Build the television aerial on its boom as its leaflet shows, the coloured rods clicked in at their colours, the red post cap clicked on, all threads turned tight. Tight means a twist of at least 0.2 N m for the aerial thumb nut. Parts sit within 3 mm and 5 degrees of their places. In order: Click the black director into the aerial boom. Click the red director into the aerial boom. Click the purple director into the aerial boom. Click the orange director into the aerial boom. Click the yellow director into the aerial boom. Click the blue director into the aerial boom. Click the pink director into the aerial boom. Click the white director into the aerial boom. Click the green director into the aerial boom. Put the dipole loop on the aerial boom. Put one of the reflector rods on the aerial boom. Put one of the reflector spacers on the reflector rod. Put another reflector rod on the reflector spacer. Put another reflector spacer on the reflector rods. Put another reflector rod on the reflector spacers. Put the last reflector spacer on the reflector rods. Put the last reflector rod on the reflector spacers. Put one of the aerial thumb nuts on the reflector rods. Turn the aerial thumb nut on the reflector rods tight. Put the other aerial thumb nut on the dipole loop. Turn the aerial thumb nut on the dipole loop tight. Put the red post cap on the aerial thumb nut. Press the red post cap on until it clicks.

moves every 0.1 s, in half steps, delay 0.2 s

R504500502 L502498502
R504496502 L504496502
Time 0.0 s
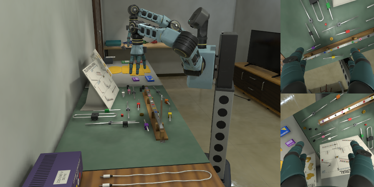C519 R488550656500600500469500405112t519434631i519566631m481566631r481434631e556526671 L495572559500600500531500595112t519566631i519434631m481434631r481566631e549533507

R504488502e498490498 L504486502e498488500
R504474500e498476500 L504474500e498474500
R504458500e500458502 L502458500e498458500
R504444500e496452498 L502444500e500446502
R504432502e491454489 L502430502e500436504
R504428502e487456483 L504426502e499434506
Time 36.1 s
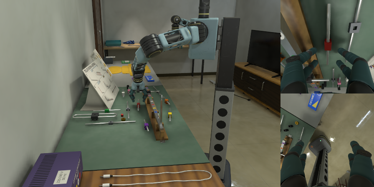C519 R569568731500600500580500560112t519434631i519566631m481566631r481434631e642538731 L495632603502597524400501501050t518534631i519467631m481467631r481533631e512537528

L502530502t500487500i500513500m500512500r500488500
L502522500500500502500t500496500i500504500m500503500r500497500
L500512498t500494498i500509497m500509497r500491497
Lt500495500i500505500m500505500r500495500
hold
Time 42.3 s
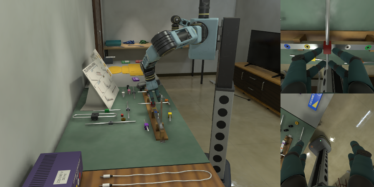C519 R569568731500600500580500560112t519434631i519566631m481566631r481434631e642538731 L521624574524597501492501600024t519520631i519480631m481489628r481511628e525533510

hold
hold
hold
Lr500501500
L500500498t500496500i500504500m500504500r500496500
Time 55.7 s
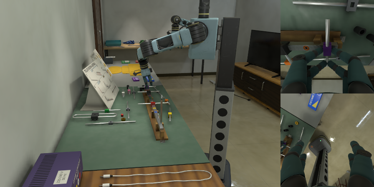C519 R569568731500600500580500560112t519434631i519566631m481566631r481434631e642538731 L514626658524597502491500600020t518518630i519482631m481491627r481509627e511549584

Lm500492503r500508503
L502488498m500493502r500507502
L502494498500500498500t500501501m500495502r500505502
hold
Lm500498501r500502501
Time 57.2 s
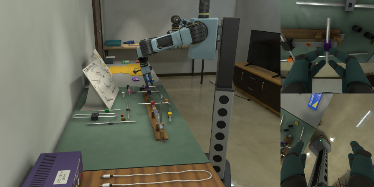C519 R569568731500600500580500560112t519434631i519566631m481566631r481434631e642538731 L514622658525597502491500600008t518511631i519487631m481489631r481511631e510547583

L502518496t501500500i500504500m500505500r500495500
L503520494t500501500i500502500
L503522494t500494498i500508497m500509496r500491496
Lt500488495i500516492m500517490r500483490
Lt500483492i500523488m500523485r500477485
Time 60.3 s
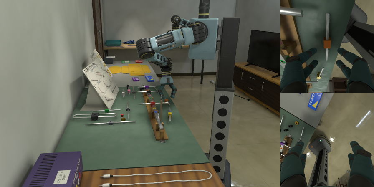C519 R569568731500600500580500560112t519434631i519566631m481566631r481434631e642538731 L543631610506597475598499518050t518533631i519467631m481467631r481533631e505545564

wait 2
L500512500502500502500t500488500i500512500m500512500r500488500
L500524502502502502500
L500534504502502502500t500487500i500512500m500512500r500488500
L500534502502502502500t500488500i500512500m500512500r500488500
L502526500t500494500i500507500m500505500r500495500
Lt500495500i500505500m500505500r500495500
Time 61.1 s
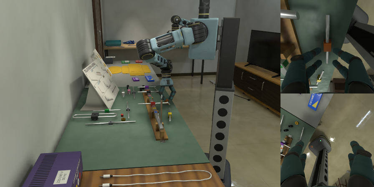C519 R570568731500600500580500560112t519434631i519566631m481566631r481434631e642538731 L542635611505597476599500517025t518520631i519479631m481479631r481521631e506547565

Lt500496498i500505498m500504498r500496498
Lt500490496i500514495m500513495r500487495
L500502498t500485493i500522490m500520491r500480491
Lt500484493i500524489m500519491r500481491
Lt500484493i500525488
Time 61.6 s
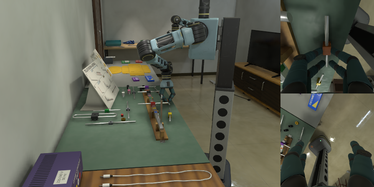C519 R570568731500600500580500560112t519434631i519566631m481566631r481434631e642538731 L543637611504597476599500517015t518514631i519483631m481491628r481509628e506549565

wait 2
L500490498
L500478500500498500500
L500452504500492500500
L495430514500482500500
L485410533500464500500
L473402552500444500500
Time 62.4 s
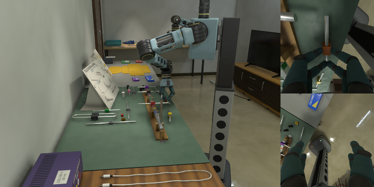C519 R569568731500600500580500560112t519434631i519566631m481566631r481434631e642538731 L542635611504597476598500518014t518514630i519483631m481494627r481505627e506547565

L462410571500426500500
L451428580500414500500
L443450581500408500500
L439470577500406500500
L434488571502404500500
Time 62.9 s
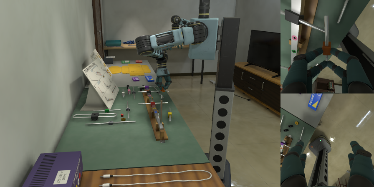C519 R570568731500600500580500560112t519434631i519566631m481566631r481434631e642538731 L537618622512597480585500552014t518514630i519483631m481494627r481505627e504541565

L430500564502404500500
L429508560502404500500
L429512554502408500500
L436518547502416500500
L447524536502428502500
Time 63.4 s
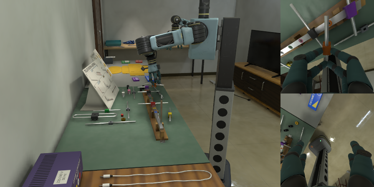C519 R569568731500600500580500560112t519434631i519566631m481566631r481434631e642538731 L524615636523597491537500593014t518514630i519483631m481494627r481505627e505543567

L466528521502452502500
L483530509500474502500
L494522501
hold
hold
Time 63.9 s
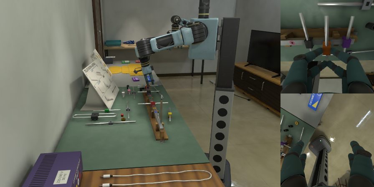C519 R569568731500600500580500560112t519434631i519566631m481566631r481434631e642538731 L515619644524597502493500600014t518514630i519483631m481494627r481505627e506546569

hold
hold
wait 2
L502502500
L502504502
L502510502498500500500
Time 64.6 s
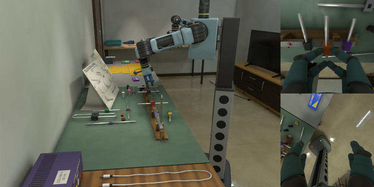C519 R569568731500600500580500560112t519434631i519566631m481566631r481434631e642538731 L515621644524597502492500600014t518514630i519483631m481494627r481505627e506547569

L502514500
L502516498
L502516498
L500516498
L500516498
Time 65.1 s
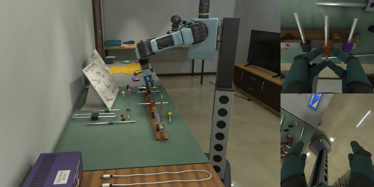C519 R569568731500600500580500560112t519434631i519566631m481566631r481434631e642538731 L515624645524597501492501600014t518514630i519483631m481494627r481505627e507548571

L502514498
L502510498
hold
hold
L502502498t500489496i500520492m500510495r500490495
L502500498t500496499i500507498m500503499r500497499
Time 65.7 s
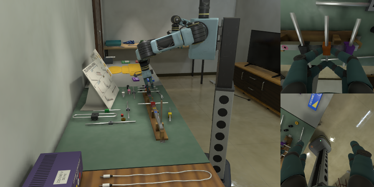C519 R570568731500600500580500560112t519434631i519566631m481566631r481434631e642538731 L515626645524597501492501600014t518513630i519483631m481494627r481505627e507549571

Lt500501500i500499500m500499500r500501500
L502498496t500503500i500497500m500497500r500503500
L502492496t500505500i500495500m500495500r500505500
L502484496t500507500i500494500m500490502r500510502
L502476496i500497500m500489503r500511503
L502474496i500501500m500491503r500509503
L500480496i500502500m500494502r500506502
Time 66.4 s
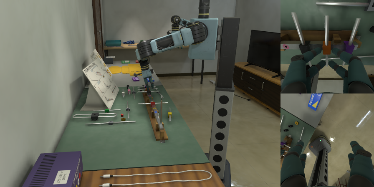C519 R569568731500600500580500560112t519434631i519566631m481566631r481434631e642538731 L515625644524597501492501600027t518520631i519477631m481487629r481513629e507548571

Li500501500r500504501
L500494498m500498500
hold
Lm500499500
hold
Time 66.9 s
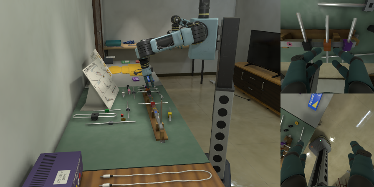C519 R569568731500600500580500560112t519434631i519566631m481566631r481434631e642538731 L515622644524597501492501600028t518522631i519478631m481479631r481521631e506547570

Lt500496500i500505500m500504500r500495500
hold
L502502498t500496500i500505500m500505500r500495500
Lt500496500i500505500m500504500r500495500
Lt500496500i500505500m500504500r500495500
L502502498t500496500i500505500m500504500r500495500
L502504498t500496500i500505500m500504500r500495500
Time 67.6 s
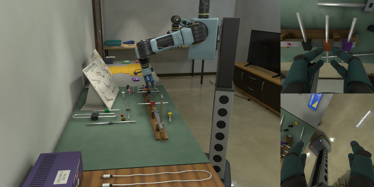C519 R569568731500600500580500560112t519434631i519566631m481566631r481434631e642538731 L515622644524597501492501600017t518517631i519484631m481484631r481516631e506547570

L502508498t500496500i500505500m500504500r500495500
L502514496t500496500i500505500m500504500r500495500
L502516496t500496500i500505500m500504500r500495500
L502520498t500496500i500501500m500504500r500496500
L502522498t500496500m500504500r500497500
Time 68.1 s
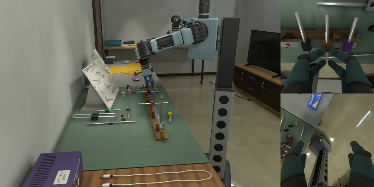C519 R570568731500600500580500560112t519434631i519566631m481566631r481434631e642538731 L515623644524597501492501600005t518511631i519490631m481489631r481509631e507547571

Lt500495500m500505500
Lt500495500i500501500
Lt500498499i500505499m500505498r500495498
Lt500493496i500514494m500513493r500485493
Lt500487493i500522489m500521487r500477487
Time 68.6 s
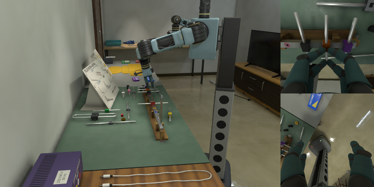C519 R570568731500600500580500560112t519434631i519566631m481566631r481434631e642538731 L515623645522597501492501600003t518508631i519488631m481493632r481506632e507548571

L500516496t500486493i500524488m500522486r500476485
L501508494t500494497i500514494m500511493r500488492
L499498494t500512501i500494500m500490500r500510499
L497478492t500523501i500480501m500475501r500527500
L497460494t500526501i500475501m500474501r500527501
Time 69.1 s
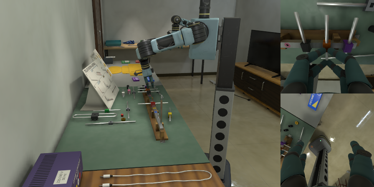C519 R570568731500600500580500560112t519434631i519566631m481566631r481434631e642538731 L515623644523597501492501600003t518509630i519489630m481494630r481505631e507548571

L499450494e491472491
L502458496t500506500i500491500e493474493
L502474496
hold
hold
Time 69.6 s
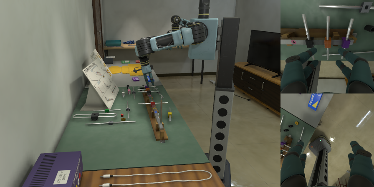C519 R570568731500600500580500560112t519434631i519566631m481566631r481434631e642538731 L515617644524597501492501600051t518534631i519467631m481468631r481532631e505544569

L500498498
hold
hold
B501501503
B502503511
B505506524
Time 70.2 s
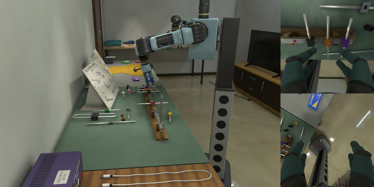C519 R569568731500600500580500560112t519434631i519566631m481566631r481434631e642538731 L514616644524597501492501600051t518534631i519466631m481467631r481533631e505543569

B508509537
B510512549
B512514558
B513517566
B514519572
